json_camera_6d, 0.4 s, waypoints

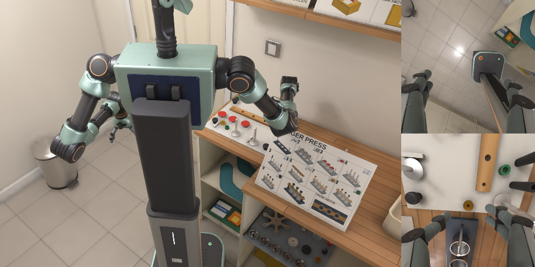R 421 -59 1725, 3 75 67, 50 -59 63, 62, tips 0 -40 146, 12 39 147, -12 39 147. L -353 30 1606, 3 75 66, 99 6 -11, 126, tips 0 75 145, 12 -74 147, -12 -74 147. Base. Camera 1203, -3 -75 -66
{"right": {"position": [0.421, -0.059, 1.725], "rotation": [-0.863, -0.314, 0.395, 0.503, -0.588, 0.633], "gripper": 0.062, "thumb": [0.000, -0.040, 0.146], "index": [0.012, 0.039, 0.147], "middle": [-0.012, 0.039, 0.147]}, "left": {"position": [-0.353, 0.030, 1.606], "rotation": [0.123, -0.662, 0.739, 0.992, 0.061, -0.110], "gripper": 0.126, "thumb": [0.000, 0.075, 0.145], "index": [0.012, -0.074, 0.147], "middle": [-0.012, -0.074, 0.147]}, "base": [0.000, 0.000, 0.000]}

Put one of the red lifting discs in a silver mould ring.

{"right": {"position": [0.308, -0.115, 1.793], "rotation": [-0.954, -0.172, 0.244, 0.296, -0.644, 0.705], "gripper": 0.063, "thumb": [0.000, -0.040, 0.146], "index": [0.012, 0.039, 0.147], "middle": [-0.012, 0.039, 0.147]}, "left": {"position": [-0.353, 0.030, 1.606], "rotation": [0.123, -0.662, 0.740, 0.992, 0.061, -0.111], "gripper": 0.126, "thumb": [0.000, 0.075, 0.145], "index": [0.012, -0.074, 0.147], "middle": [-0.012, -0.074, 0.147]}, "base": [0.000, 0.000, 0.000]}
